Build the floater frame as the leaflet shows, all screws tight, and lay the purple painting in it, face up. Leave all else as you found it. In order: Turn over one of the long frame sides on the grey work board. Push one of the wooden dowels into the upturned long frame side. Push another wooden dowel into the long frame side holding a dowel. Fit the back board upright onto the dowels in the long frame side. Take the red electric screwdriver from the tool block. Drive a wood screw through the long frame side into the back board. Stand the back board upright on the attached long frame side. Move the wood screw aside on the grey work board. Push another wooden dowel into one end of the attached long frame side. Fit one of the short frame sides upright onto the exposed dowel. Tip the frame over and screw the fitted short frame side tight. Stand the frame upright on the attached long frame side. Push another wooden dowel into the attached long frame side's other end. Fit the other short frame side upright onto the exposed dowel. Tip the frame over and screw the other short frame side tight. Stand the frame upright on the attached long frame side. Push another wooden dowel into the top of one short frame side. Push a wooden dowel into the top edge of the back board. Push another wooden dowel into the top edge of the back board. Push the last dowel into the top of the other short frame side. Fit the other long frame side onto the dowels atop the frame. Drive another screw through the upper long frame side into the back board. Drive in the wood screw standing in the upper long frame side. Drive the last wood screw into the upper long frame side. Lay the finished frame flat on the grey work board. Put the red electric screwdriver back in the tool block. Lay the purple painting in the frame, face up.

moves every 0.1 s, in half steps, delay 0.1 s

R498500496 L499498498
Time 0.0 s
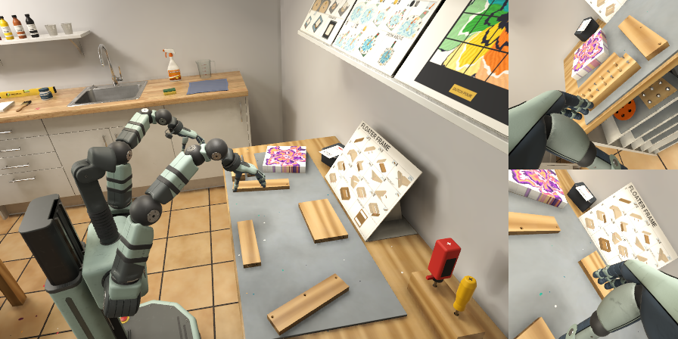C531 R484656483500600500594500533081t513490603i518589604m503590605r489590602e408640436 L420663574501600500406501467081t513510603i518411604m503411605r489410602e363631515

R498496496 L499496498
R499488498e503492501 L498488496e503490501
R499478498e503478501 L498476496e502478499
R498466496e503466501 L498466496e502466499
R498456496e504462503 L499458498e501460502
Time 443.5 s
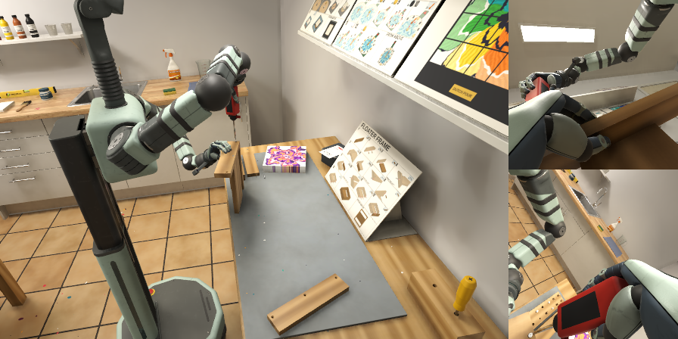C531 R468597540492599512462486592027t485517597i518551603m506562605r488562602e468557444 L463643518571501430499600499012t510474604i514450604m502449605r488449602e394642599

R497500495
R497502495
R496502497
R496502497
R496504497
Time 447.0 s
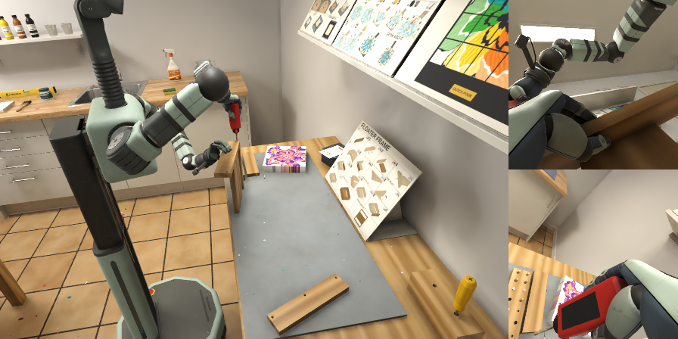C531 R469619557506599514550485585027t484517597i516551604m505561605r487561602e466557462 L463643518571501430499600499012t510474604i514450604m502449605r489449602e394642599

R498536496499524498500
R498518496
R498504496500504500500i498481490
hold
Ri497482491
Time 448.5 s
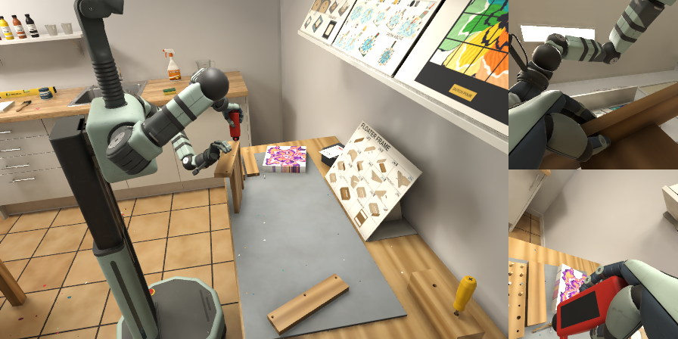C531 R469626556507599513561485578026t485517598i522549603m505562605r488561602e465560469 L463643519571501430499600499012t510474604i514450604m502449605r488449602e394642599

R494496485496498502500i496483492
R496496488498498501500
R497496495
Ri494487493
hold
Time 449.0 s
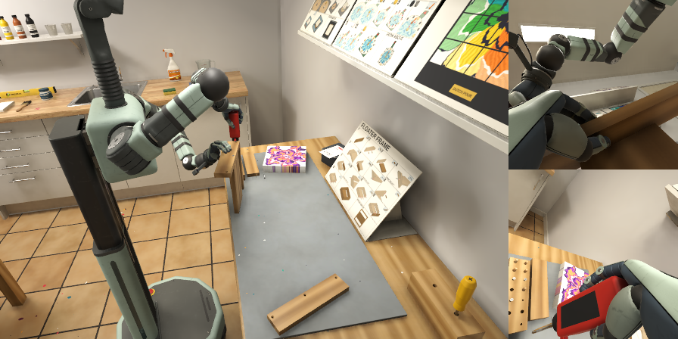C531 R468626554506599511560487579026t485517598i524548603m505562605r488561602e466559467 L463643518571501430499600499012t510474604i514450604m502449605r488449602e394642599

Lt506466482r500504499
R497496495i497482491
R498496492
R497496490i498480490
R497496490
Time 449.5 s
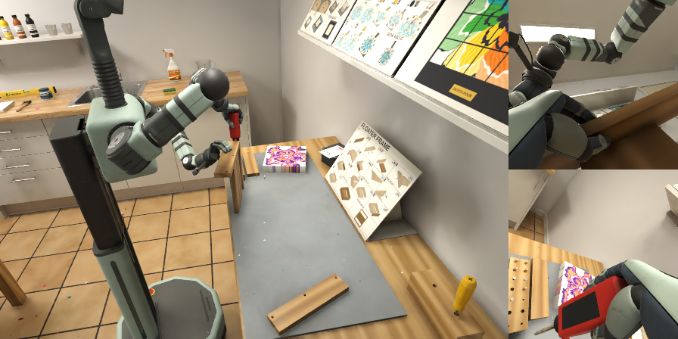C531 R468626554506599511560487579027t484517597i517551603m504562605r487562602e466559466 L463643519571501430499600499012t511474604i514450604m502449605r488449602e394642599

R497496490
R497498490i497482491
R496498488
R498498488
R498498488i499479489
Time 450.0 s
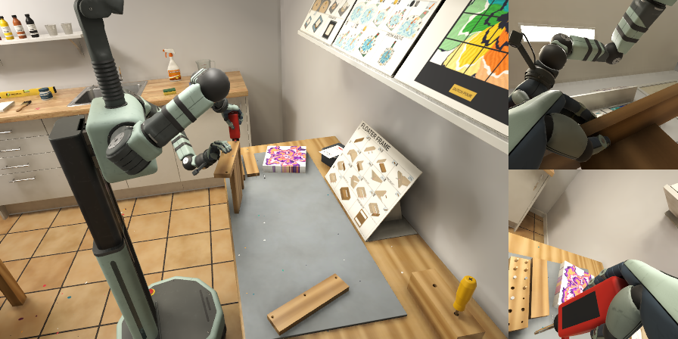C531 R468626552506599512560487579027t485517597i517551603m504562605r487562602e466559465 L463643518571501430499600499012t510474604i514450604m502449605r488448602e394643599

R497496490
R497496490
R497496490i498481490
hold
hold
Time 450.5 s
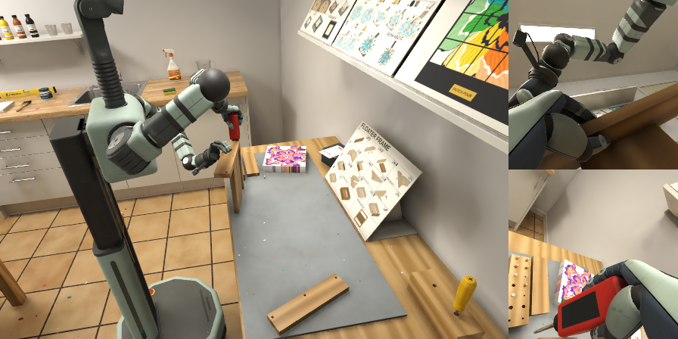C531 R468626550506599512560487579027t485517597i521550603m505562605r487562602e466559463 L463643518571501430499600499012t511474604i514450604m502449605r488448602e394643599

Ri495484492
hold
hold
R498498501t524547481i499479489
R498498505
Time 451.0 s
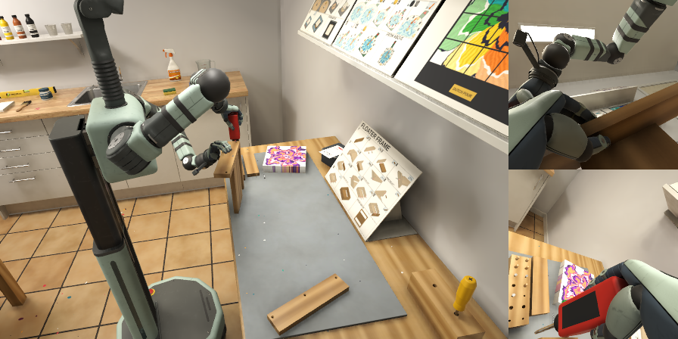C531 R468626550506599512560487579028t485517597i517552603m504562605r487562602e466559463 L463643518571501430499600499012t511474604i514450604m502449605r488448602e394643599

R499496514
R499496519i498480490
R500496516
R499496510i498482491
R500496504
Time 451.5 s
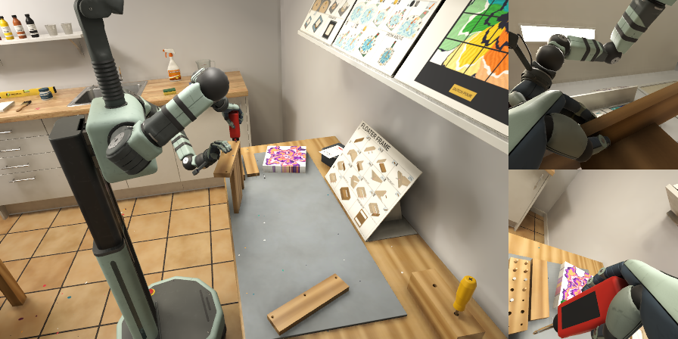C531 R469626555506599511560487579026t485517597i520550603m505562605r487562602e465559467 L463643519571501430499600499012t511474604i514450604m502449605r488448602e394642599

hold
R498496496i501478489m500482493
hold
hold
R498486496500494500500i498482491
